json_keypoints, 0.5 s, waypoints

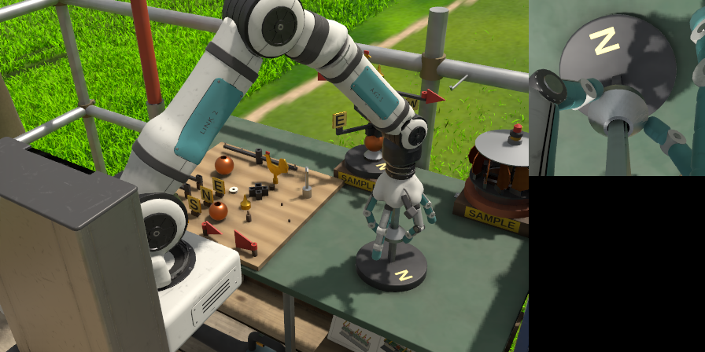R 539 -245 109, 0 0 -100, 30 95 0, 50, tips 0 -33 147, 92 -30 144, 20 27 147, -18 26 146, -90 -29 145. Base. Camera -421 -590 901, 68 49 -54, 56 -83 -5
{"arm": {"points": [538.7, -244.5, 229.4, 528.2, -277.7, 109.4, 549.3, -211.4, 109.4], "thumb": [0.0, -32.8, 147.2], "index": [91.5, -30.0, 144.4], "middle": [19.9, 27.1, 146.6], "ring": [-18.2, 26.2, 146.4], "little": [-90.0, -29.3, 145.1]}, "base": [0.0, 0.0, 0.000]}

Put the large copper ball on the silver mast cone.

{"arm": {"points": [538.7, -244.5, 229.8, 526.4, -283.5, 109.8, 551.1, -205.6, 109.8], "thumb": [0.0, -39.8, 146.7], "index": [104.0, -34.1, 136.8], "middle": [23.5, 33.0, 146.7], "ring": [-22.9, 32.1, 146.5], "little": [-103.3, -33.4, 137.0]}, "base": [0.3, 0.8, 0.000]}
